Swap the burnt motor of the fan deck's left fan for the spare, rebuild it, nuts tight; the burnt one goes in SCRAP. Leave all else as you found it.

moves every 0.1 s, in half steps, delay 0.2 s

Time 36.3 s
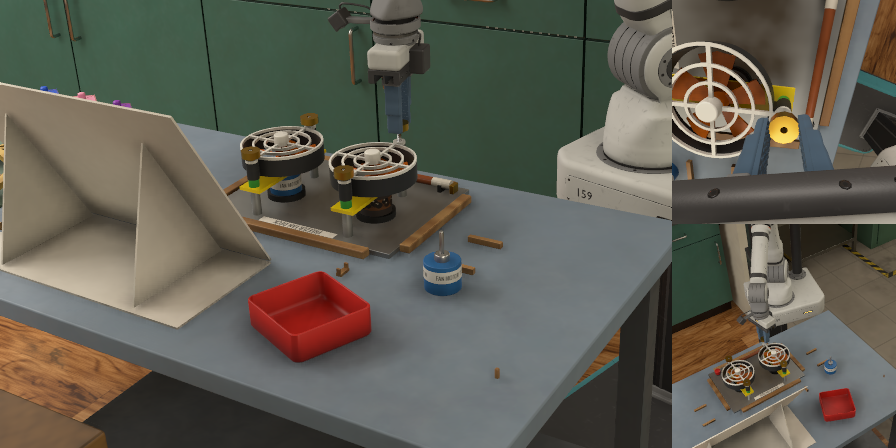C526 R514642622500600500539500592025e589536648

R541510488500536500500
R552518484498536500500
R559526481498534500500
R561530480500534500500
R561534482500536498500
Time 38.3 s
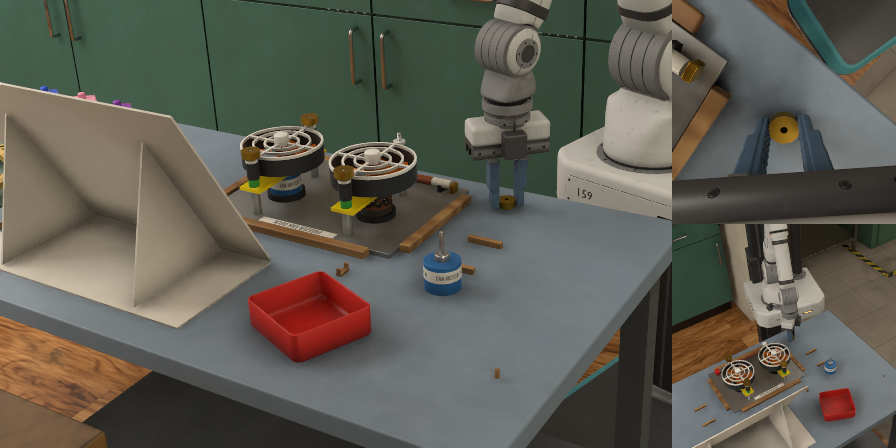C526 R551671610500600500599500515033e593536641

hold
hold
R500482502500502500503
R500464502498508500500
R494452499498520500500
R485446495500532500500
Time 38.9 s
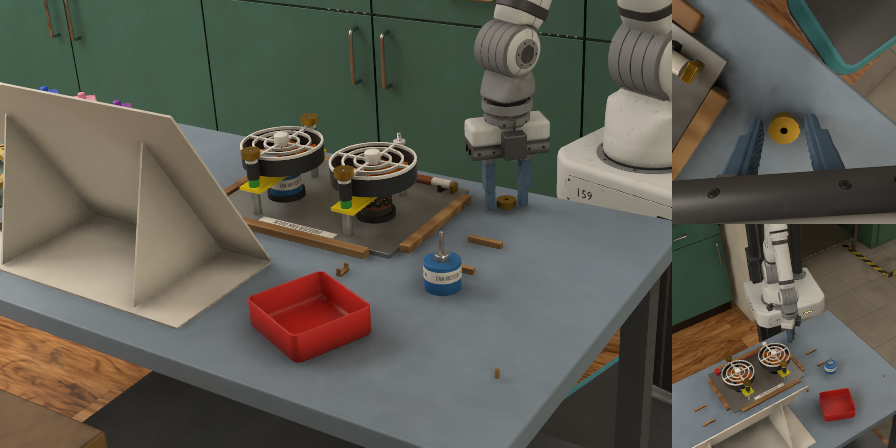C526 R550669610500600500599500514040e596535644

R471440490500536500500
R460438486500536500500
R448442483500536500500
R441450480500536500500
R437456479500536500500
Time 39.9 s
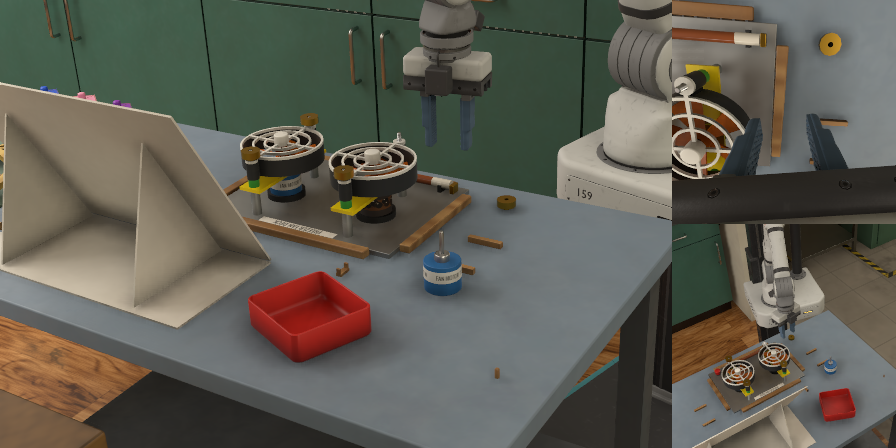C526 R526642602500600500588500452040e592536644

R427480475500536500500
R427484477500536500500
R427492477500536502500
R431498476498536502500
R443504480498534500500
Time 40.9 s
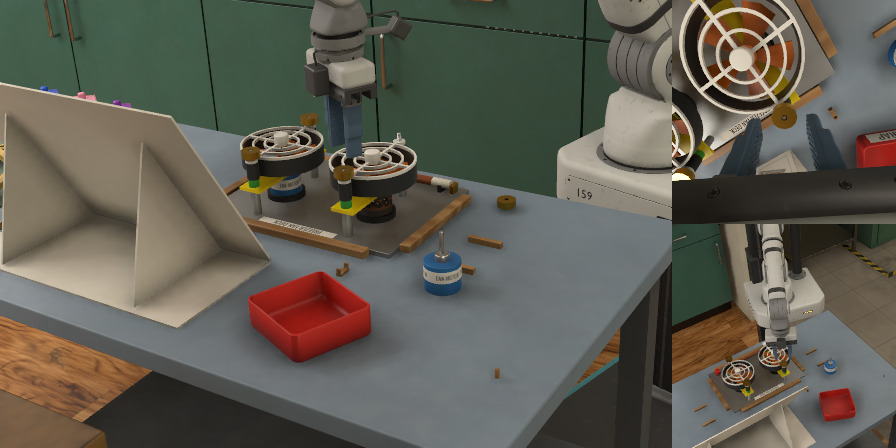C526 R494639592500600500538500408040e569546633

R500500500498586500500
R502500500500588500500
R500500500500588500500
R500500498498588500500
R500498500498590500500
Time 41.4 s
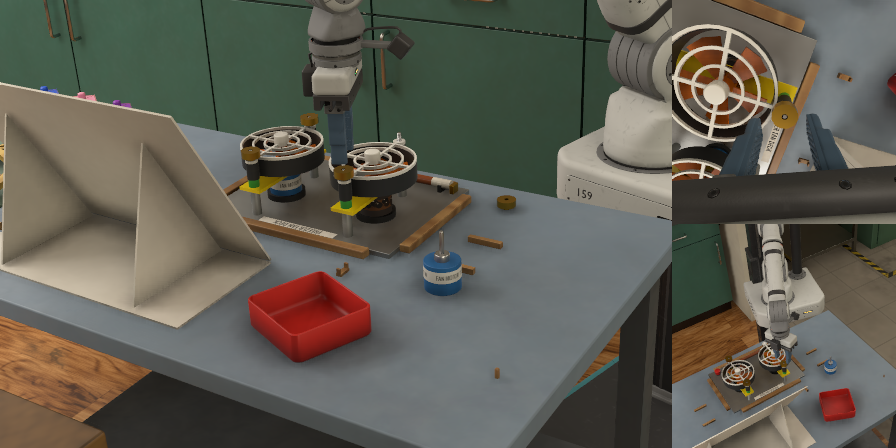C526 R493640592500600500467500406040e569546632

R500498500500584500500
R500500500500552500500
hold
hold
hold
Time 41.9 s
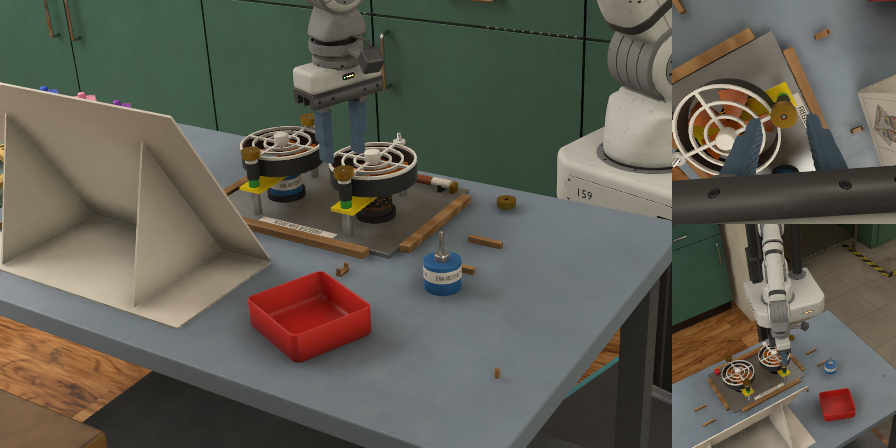C526 R493640591500600500417500444040e569546632

R500518502500500500500
R500534502
R500538500
R500528500
R502516500
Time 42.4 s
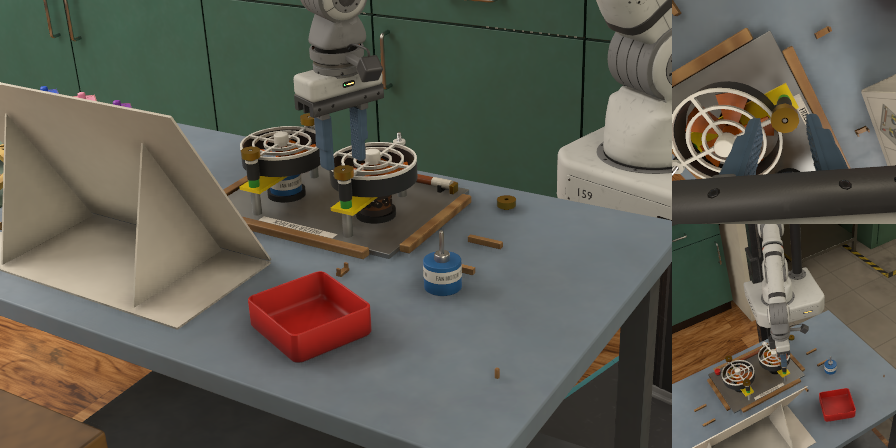C526 R493644592500600500416500445040e568547632

hold
R500500500
R500498500500500500460
hold
hold
hold
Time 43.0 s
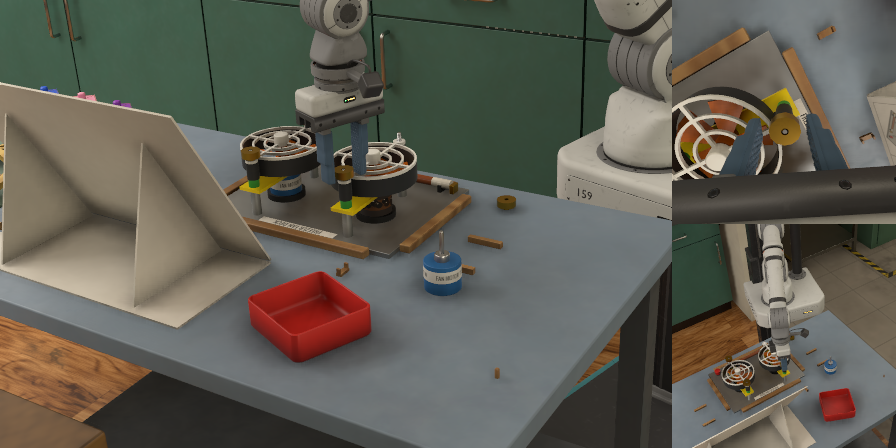C526 R493648592500600500417500445040e567548631

hold
hold
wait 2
R500500500500454498500
R500500500500408500500
R502500502502390500500
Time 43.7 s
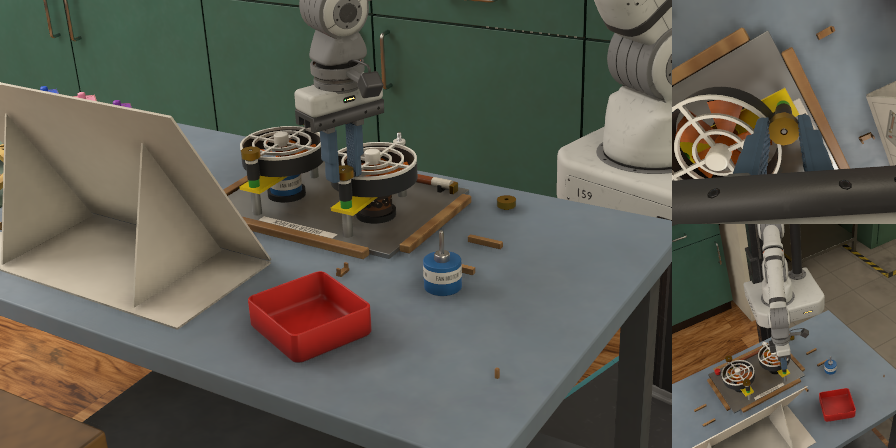C526 R493648592500600500417500445025e567548631

R502500502502388500500
R502500502502386500500
R502500502502388500500
R502500502502388502500
R502500502502388502500
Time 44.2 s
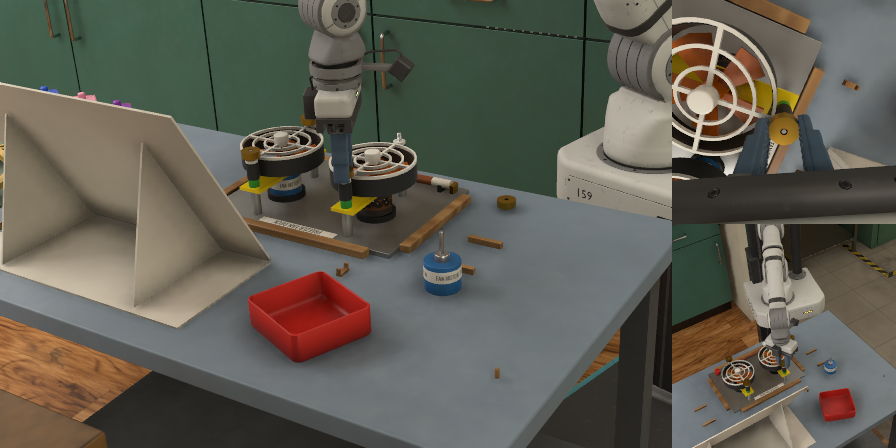C526 R493648592500600499497499400025e566548631

R502500502502386502500
R502500502502386500500
R502500502502388502500
R500500502502388502500
R500500502502388502500
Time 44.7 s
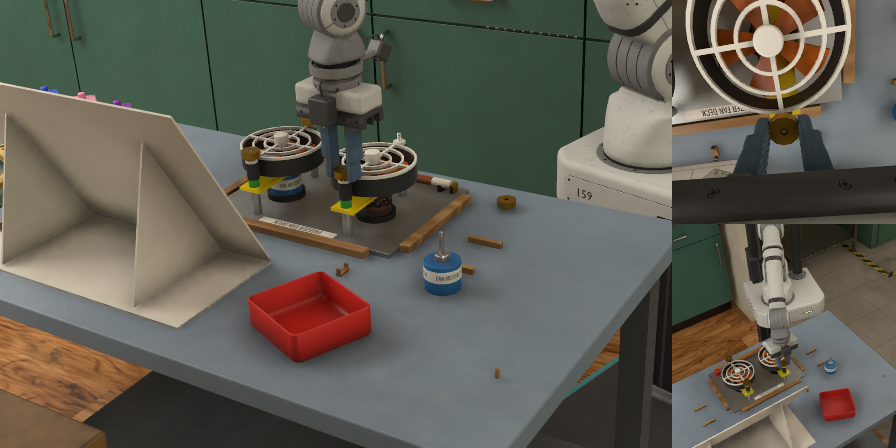C526 R493648591501600499590499457025e566548631

R500500502502388502500
R500500502501388504500
R500500502501386504500
R500500502501386504500
R500500502502388502500
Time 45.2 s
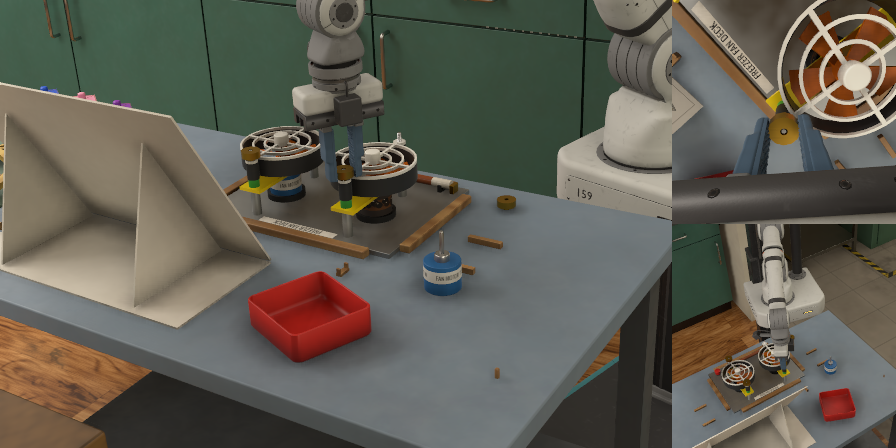C526 R493648591501600500583499556025e566548631

R500498502500388502500
R500498502500394502500
R500500502500434502500
R500500502500476502510
R500500502500496502509
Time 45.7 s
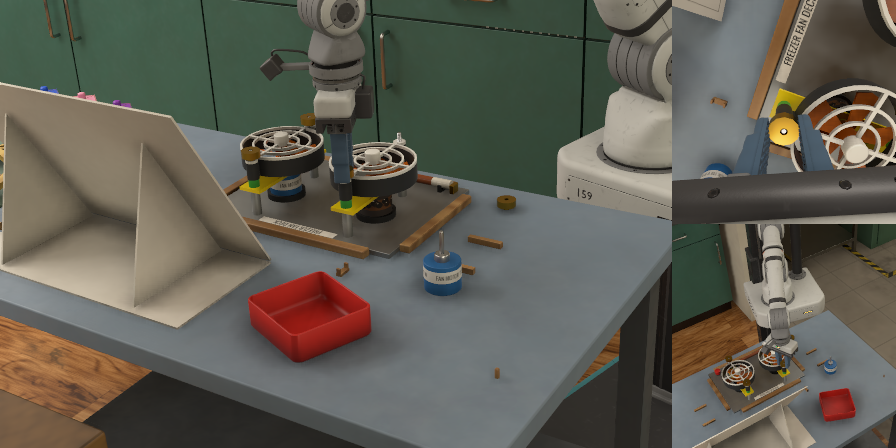C526 R493648592501600500505500600025e566548631

hold
hold
R500498500500508502500
R500498500500548500500
R500500500500588500500
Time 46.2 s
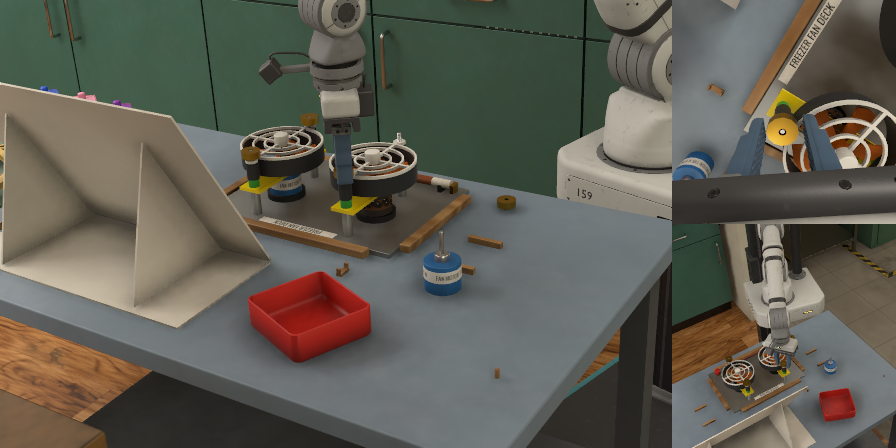C526 R493648592500600500494500600034e566548631

R500500500500608500500
R500500500498612500500
R500498500498612500500
R500500500500612500500
R500500498500612498500
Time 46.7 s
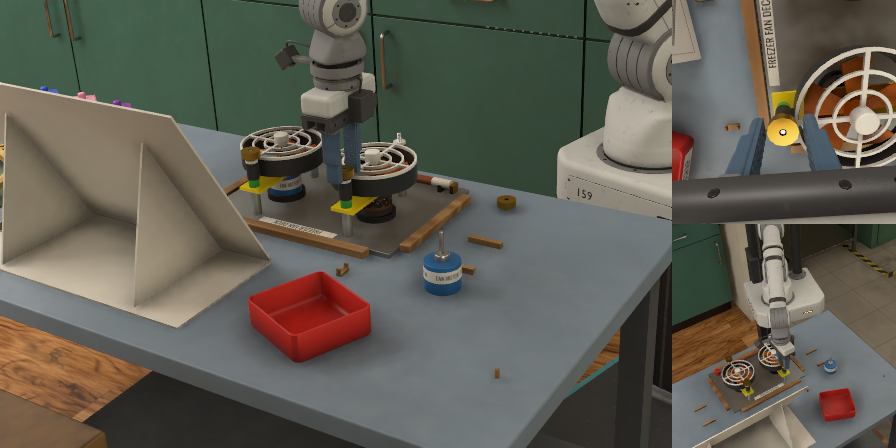C526 R493648592500600500572500570034e566548631

R500500500498612498500
R500500502498612500500
R500500500500614500500
R502498498500612500500
R500500500500612500500
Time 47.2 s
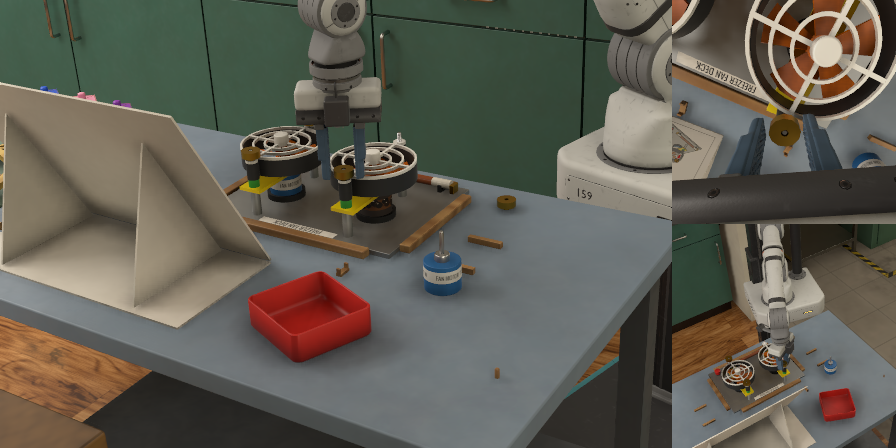C526 R493648592500600500596500473034e566548631

R500500502498612500500
R500500500498612498500
R500498500498612498500
R500500500500612500500
R500500500500612500500
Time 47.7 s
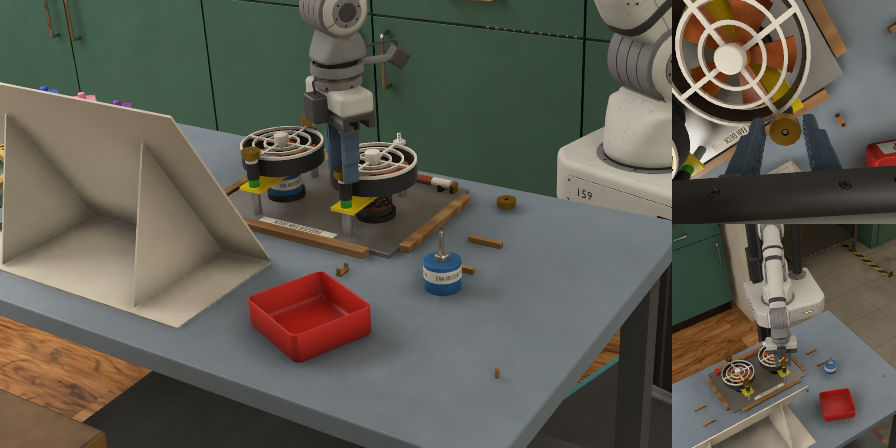C526 R493648592500600500535500406034e566548631

R502500500498612500500
R500500500498614500500
R500498500500614500500
R500498500500612498500
R500500500498612500500
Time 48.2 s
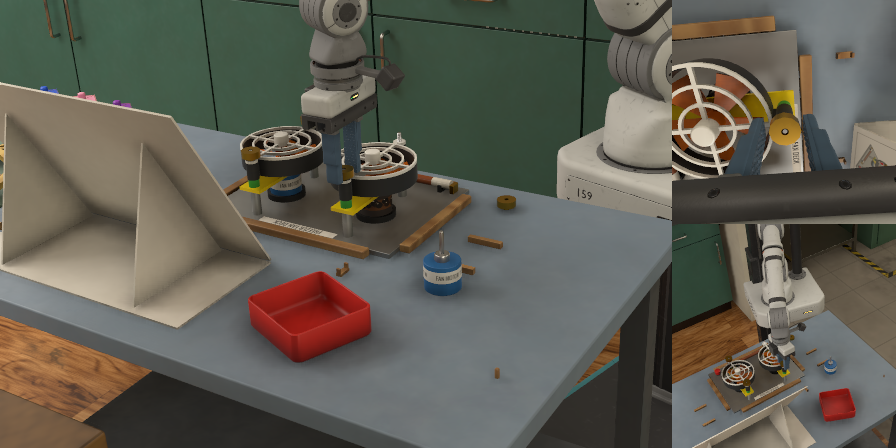C526 R493648592500600500436500423034e566548631

R500500500498612500500
R502500500500612500500
R500500500500612500500
R500500500500604500500
R500498500498566500500
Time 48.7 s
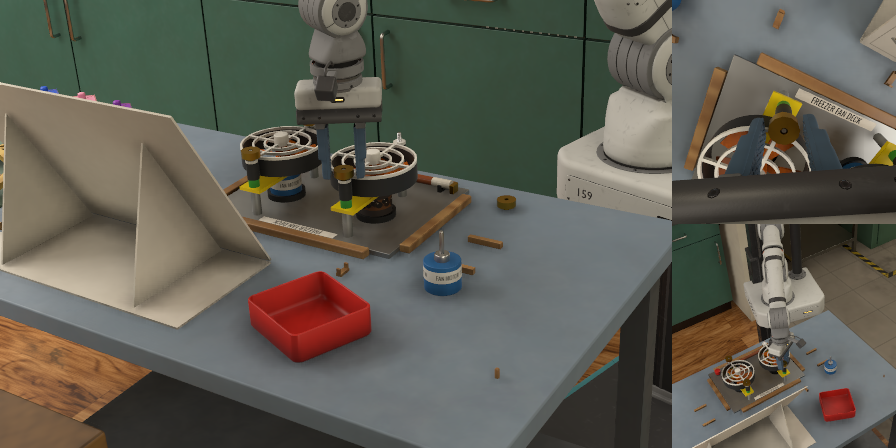C526 R493648592500600500404500527034e566548631

R500500500500524500500
R500500502500504500500
R500500500500500500466
hold
hold
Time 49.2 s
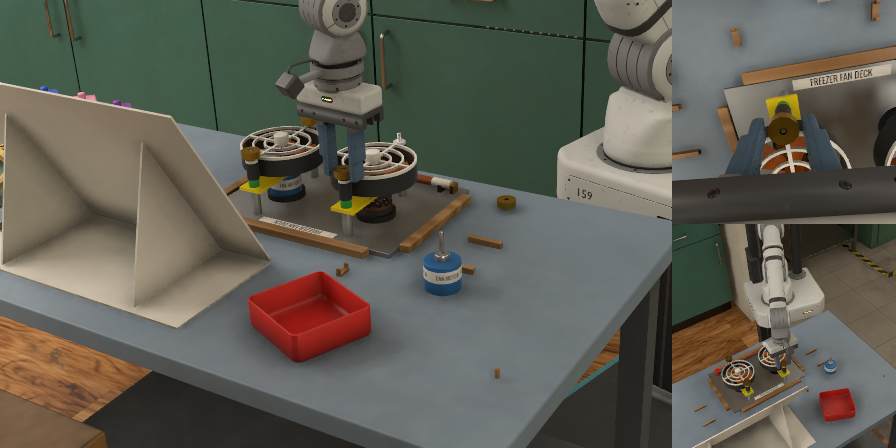C526 R493648592500600500422500563034e566548631

hold
hold
hold
R500500502500492500500
R500500502500454500500
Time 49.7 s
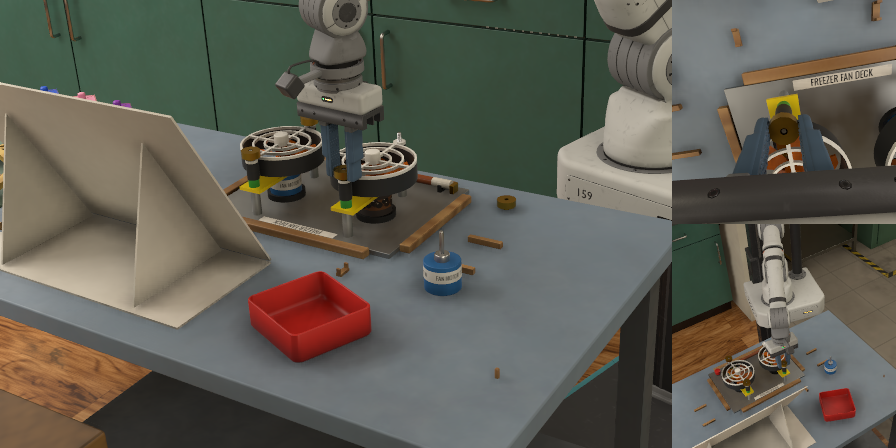C526 R493648592500600500422500563025e566548631

R500500502500412500500
R500500500500390500500
R500500500502386500500
R500500500502388502500
R500500500502388502500
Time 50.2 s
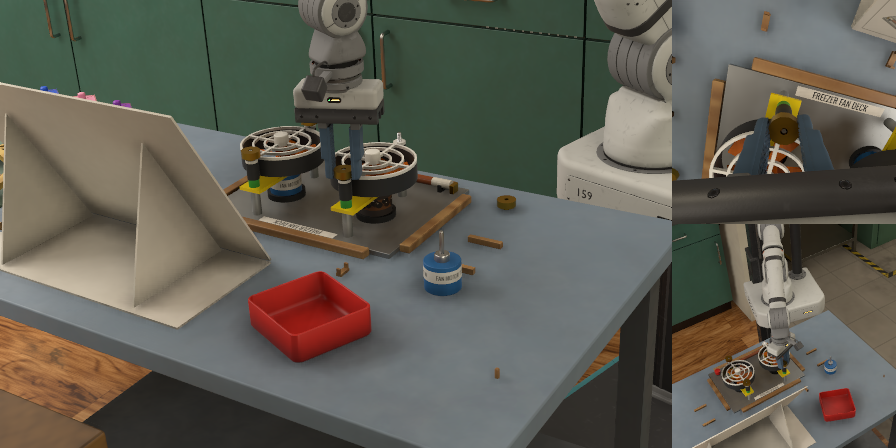C526 R493647592500600500400500503025e566548631

R500500500500388502500
R500500500500388502500
R500498500500388502500
R502498500500388502500
R502498502500386502500
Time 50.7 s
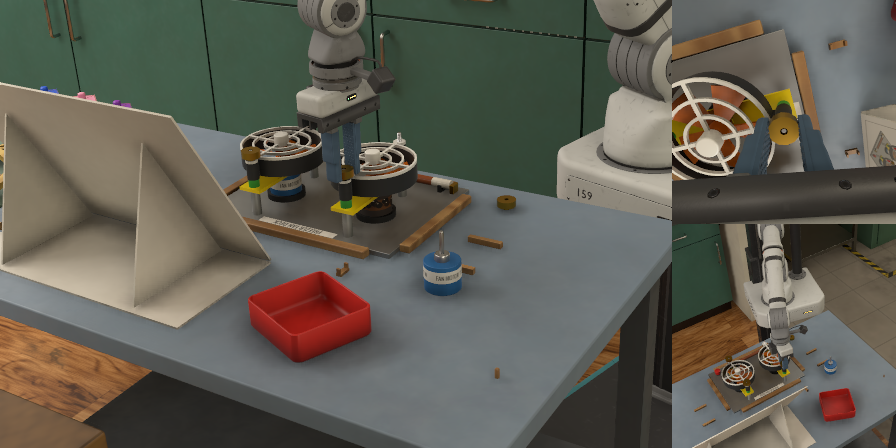C526 R493647592501600500439500421025e566548631

R502498502500386502500
R502498502502388502500
R502498502502388502500
R502498502502388502500
R502498502502388502500
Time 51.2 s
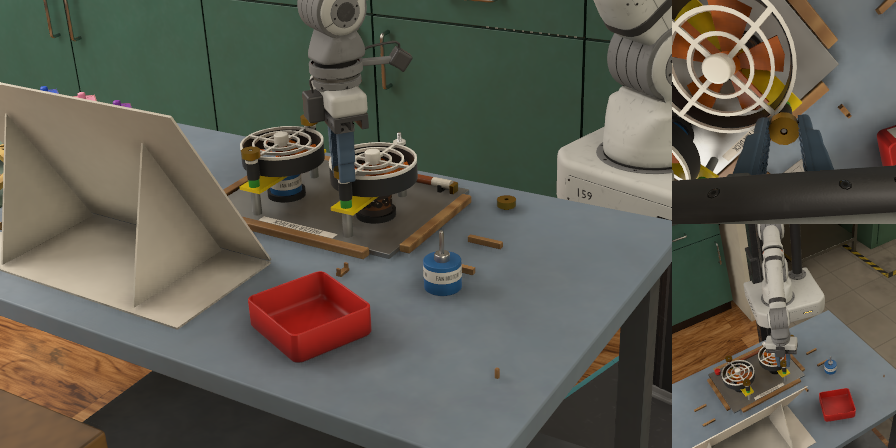C526 R493647592500600500547500412025e566548631

R502498502502388502500
R502498502502388502500
R500498502502388502500
R500498502502386502500
R500498502502386502500
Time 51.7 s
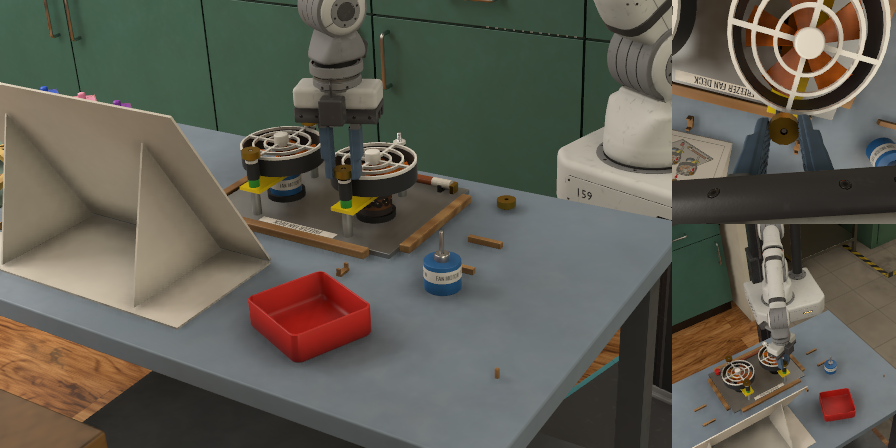C526 R493647591501600499600499497025e566548631

R500498502502388502500
R500498502501388504500
R500498502499388504500
R500498502500388502500
R500498502500396502500
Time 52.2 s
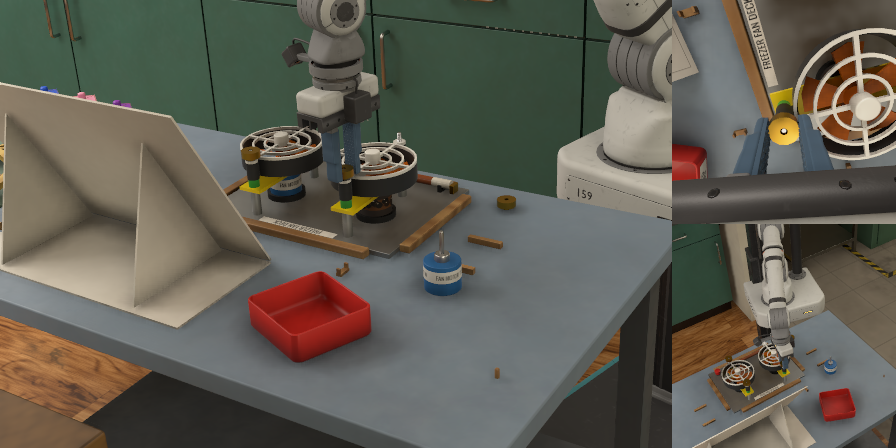C526 R493647592501600500561499579025e566548631

R500498502500434502500
R500498502500476502500
hold
hold
R500498502500500502510
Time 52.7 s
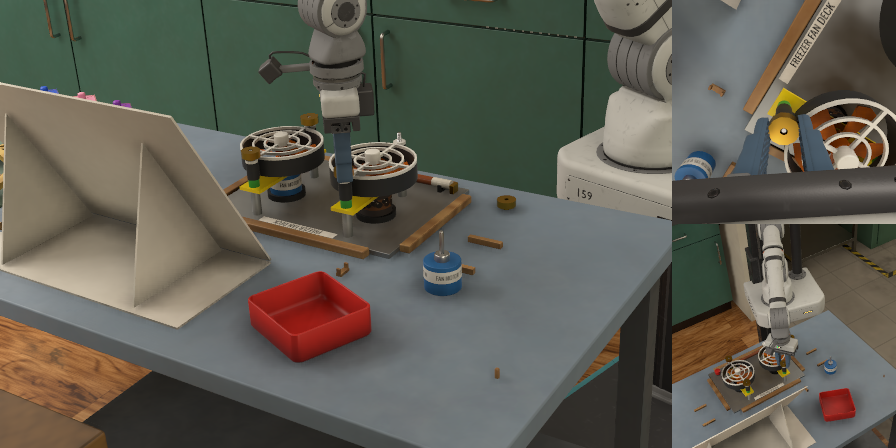C526 R493647592501600500495500600025e566548631

R500498502500500502509
hold
hold
R500500500500526500500
R500500500500570500500
R500500500500602500500
